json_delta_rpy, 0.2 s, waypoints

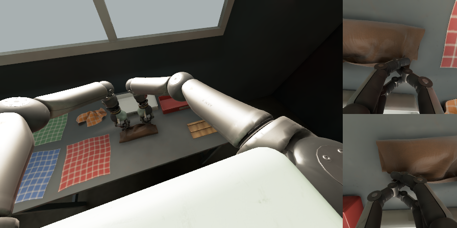R 589 0 859, -13 0 -99, -1 100 0, 0, tips 0 -1 142, 23 -10 140, 0 14 149, -23 -12 140. L 594 160 863, -12 0 -99, 0 100 0, 0, tips 0 2 143, 23 12 140, 0 -13 149, -23 11 140. Base. Head -18 54. Camera 127 -22 1544, 56 -18 -81, -31 -95 0

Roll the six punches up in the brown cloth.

{"right": {"position": {"x": 8.4, "y": -0.6, "z": -6.6}, "thumb": {"thumb_x": 0.0, "thumb_y": 16.9, "thumb_z": -11.2}, "index": {"index_x": 0.0, "index_y": 0.0, "index_z": -0.1}, "middle": {"middle_x": 0.0, "middle_y": -23.3, "middle_z": -10.0}, "ring": {"ring_x": 0.0, "ring_y": -0.9, "ring_z": -0.2}}, "left": {"position": {"x": 8.4, "y": 0.9, "z": -6.3}, "rotation": {"roll": 0.0, "pitch": -0.1, "yaw": 0.0}, "thumb": {"thumb_x": 0.0, "thumb_y": -20.5, "thumb_z": -12.7}, "index": {"index_x": 0.0, "index_y": 1.0, "index_z": -0.5}, "middle": {"middle_x": 0.0, "middle_y": 22.6, "middle_z": -9.4}, "ring": {"ring_x": 0.0, "ring_y": 0.3, "ring_z": -0.2}}, "base": {"forward": 0.0, "left": -0.4, "turn_left": 0.0}, "head": {"pan": -0.2, "tilt": 0.0}}
